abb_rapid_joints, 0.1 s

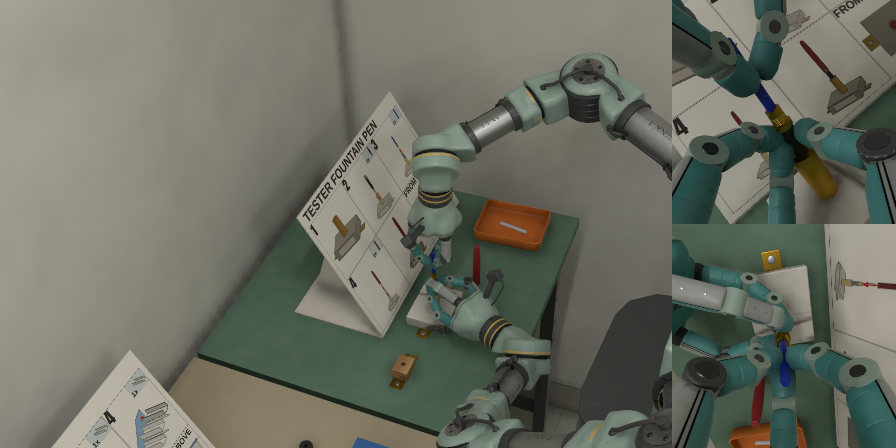R joints 103 31 -115 85 -103 85 -119, 571 -195 962, 4 1 -100, 82 -58 3, 3, tips 0 -10 147, 9 5 147, -7 4 147. L joints 53 -2 -101 80 -18 -82 -142, 568 -186 903, 92 -38 0, -38 -92 0, 4, tips 0 16 145, 5 -5 144, -4 -4 142. Torso joints 387. Base. Camera 14 921 2166, 42 -62 -66, -86 -49 -9
T_ROB_R: MoveAbsJ [103.4,31.0,-115.2,85.4,-102.7,84.6,-118.9], vmax, fine, tool0;
T_ROB_R: g_MoveTo 2.7;
T_ROB_R: Set_thumb [0.0,-9.8,146.5];
T_ROB_R: Set_index [8.9,5.0,146.7];
T_ROB_R: Set_middle [-7.0,3.8,146.7];
T_ROB_L: MoveAbsJ [52.9,-2.5,-101.3,80.5,-17.7,-82.1,-142.3], vmax, fine, tool0;
T_ROB_L: g_MoveTo 3.8;
T_ROB_L: Set_thumb [0.0,16.4,145.3];
T_ROB_L: Set_index [5.4,-5.2,144.2];
T_ROB_L: Set_middle [-3.8,-4.3,142.4];
Set_torso [387.1];
Set_base [0.0,0.0,0.0];

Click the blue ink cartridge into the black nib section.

T_ROB_R: MoveAbsJ [103.5,31.0,-115.2,85.4,-102.6,84.7,-118.9], vmax, fine, tool0;
T_ROB_R: g_MoveTo 9.7;
T_ROB_R: Set_thumb [0.0,-14.2,146.7];
T_ROB_R: Set_index [12.1,7.4,146.9];
T_ROB_R: Set_middle [-10.4,6.2,146.9];
T_ROB_L: MoveAbsJ [52.8,-2.5,-101.3,80.4,-17.7,-82.0,-142.3], vmax, fine, tool0;
T_ROB_L: g_MoveTo 26.4;
T_ROB_L: Set_thumb [0.0,-10.9,127.8];
T_ROB_L: Set_index [-23.8,13.8,116.1];
T_ROB_L: Set_middle [22.0,12.5,117.7];
Set_base [0.1,0.3,0.0];
